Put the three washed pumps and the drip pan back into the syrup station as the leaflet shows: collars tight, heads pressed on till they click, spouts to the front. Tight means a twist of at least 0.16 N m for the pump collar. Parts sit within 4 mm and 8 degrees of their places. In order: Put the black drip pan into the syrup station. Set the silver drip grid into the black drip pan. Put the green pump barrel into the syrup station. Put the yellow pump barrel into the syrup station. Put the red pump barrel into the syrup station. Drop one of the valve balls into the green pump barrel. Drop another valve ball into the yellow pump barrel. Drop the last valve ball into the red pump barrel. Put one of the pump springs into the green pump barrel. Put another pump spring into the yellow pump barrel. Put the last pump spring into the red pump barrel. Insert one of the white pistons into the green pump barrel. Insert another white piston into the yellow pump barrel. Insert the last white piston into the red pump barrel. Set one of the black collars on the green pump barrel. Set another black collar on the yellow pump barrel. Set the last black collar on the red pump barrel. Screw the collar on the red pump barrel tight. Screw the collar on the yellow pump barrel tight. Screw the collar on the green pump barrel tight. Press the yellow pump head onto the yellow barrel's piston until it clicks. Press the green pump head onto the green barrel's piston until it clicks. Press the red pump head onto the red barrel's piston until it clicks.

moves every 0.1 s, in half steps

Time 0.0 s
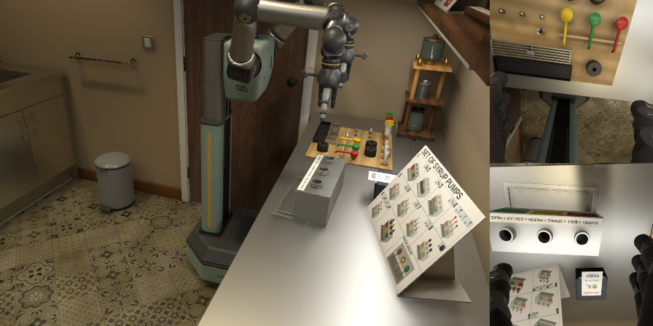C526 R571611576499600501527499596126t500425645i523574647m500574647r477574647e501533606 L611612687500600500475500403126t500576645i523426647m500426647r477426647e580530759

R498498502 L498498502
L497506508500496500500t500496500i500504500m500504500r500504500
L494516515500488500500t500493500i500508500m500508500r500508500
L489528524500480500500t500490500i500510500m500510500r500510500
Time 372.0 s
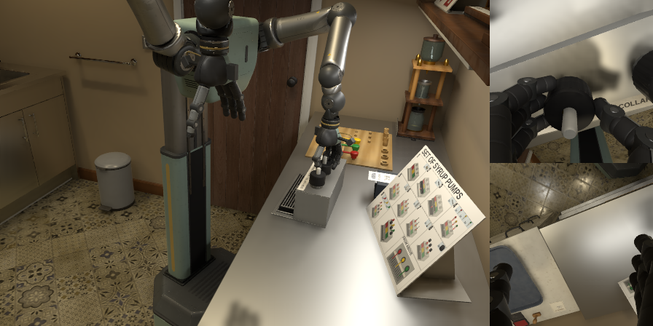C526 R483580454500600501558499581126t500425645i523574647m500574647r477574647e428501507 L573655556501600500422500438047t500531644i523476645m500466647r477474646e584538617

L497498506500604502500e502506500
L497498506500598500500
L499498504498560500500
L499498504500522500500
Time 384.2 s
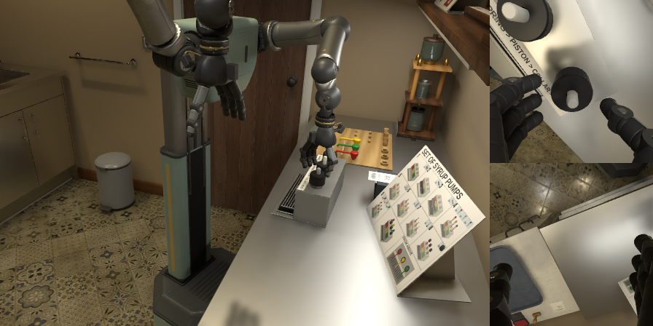C526 R483580455500600501558499581126t500425645i523574647m500574647r477574647e428501507 L564645534500600500563500423063t500541645i523460647m500460647r477461646e576548603

L501498504500390500500e497502496
L499498504500390500500e495500495
L498498502500390500500e497504496
L500498502500392500500e495502495
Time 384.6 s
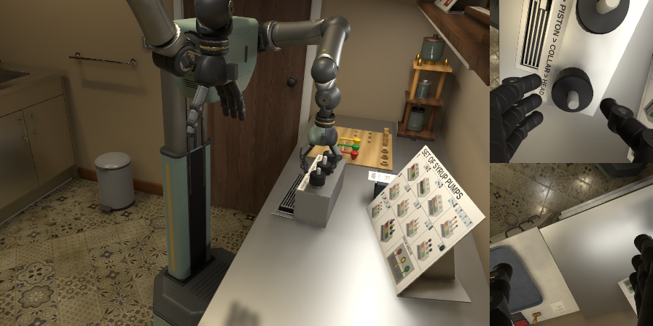C526 R483580455500600501558499581126t500425645i523574647m500574647r477574647e428501507 L564645534500600500600500495063t500541645i523460647m500460647r477461646e576548603

L501498504500388500500e497502496
L499498504500390500500e497502496
L499498504500390500500e497502496
L499498504500390500500e497504496
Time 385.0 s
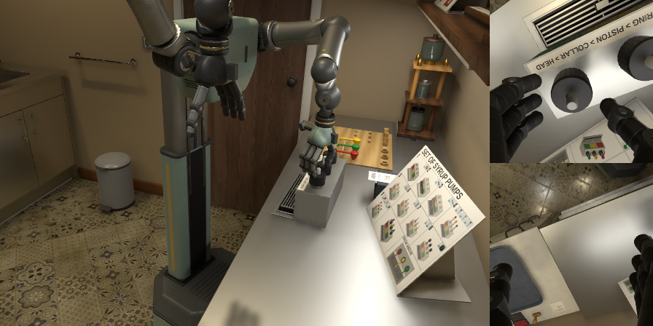C526 R483580455500600501558499581126t500425645i523574647m500574647r477574647e428501507 L564645534500600500571500570063t500541645i523460647m500460647r477461646e576548603

L498498502500390500500e495502495
L501498504500390502500e497502496
L501498504500390500500e497502496
L501498504500396500500e497504496
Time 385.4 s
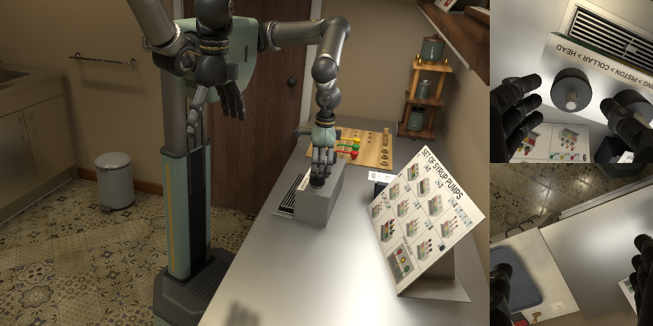C526 R483580455500600501558499581126t500425645i523574647m500574647r477574647e428501507 L564645534500600500497500600063t500541645i523460647m500460647r477461646e576548603

L498498502500434500500
L498498502500476500500
hold
hold
